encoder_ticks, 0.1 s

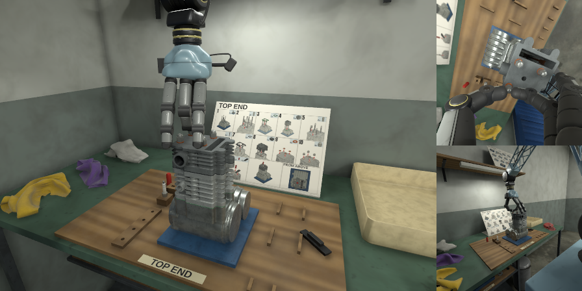R joints 23 18 19 103 -9 63 155, 648 -92 285, -6 -3 -100, -91 -42 7, 5, tips 0 -16 158, 30 100 175, 0 13 161, -30 95 176. Torso joints 456. Base. Camera 204 -407 442, 82 45 -35, 48 -88 -1
2315,2257,2266,3222,1945,2764,3806,5,0,-16,158,30,100,175,0,13,161,-30,95,176,456,0,0,2048

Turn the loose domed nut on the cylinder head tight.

2289,2259,2228,3216,1974,2772,3974,0,0,-13,156,30,99,175,0,8,158,-30,96,176,456,0,0,2048
